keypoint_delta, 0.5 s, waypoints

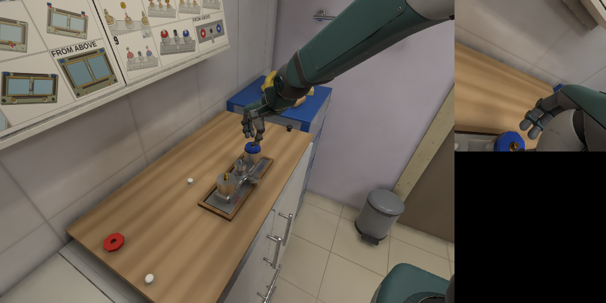R 68 380 566, -1 100 2, -40 -2 91, 24, tips 15 27 124, 24 67 125, 6 66 125. Base. Camera 553, -1 61 80, 100 2 0

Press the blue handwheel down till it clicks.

R500510499502501497498501505t500500500i500500500m500500500 B500500500
